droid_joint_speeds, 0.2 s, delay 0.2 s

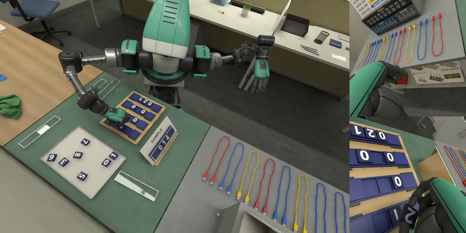R joints 127 73 -98 110 128 -77 -68, 478 -225 60, 7 -1 -100, -19 98 -2, 18, tips 18 24 107, 17 68 108, 7 44 64, -10 41 57, -21 41 52. L joints 131 123 -57 125 108 -99 6, 300 459 216, 0 0 -100, -100 0 0, 96, tips 15 12 123, 21 -106 124, 4 -106 125, -13 -107 122, -28 -104 102. Torso joints 87. Base. Camera 973 -14 821, -59 8 -81, 1 100 9

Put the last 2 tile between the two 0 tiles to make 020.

[-0.04, -0.21, 0.06, 0.52, 0.02, -0.23, -0.45, 0.97, -0.005, 0.003, -0.001, 0.000, 0.000, 0.000, 0.000, 0.000, 0.000, 0.000, 0.000, 0.000, 0.000, 0.000, 0.000, 0.00, 0.00, 0.01, -0.01, 0.01, -0.01, 0.00, 0.00, 0.000, 0.000, 0.000, 0.000, 0.000, 0.000, 0.000, 0.000, 0.000, 0.000, 0.000, 0.000, 0.000, 0.000, 0.000, -0.003, 0.000, 0.000, 0.00]
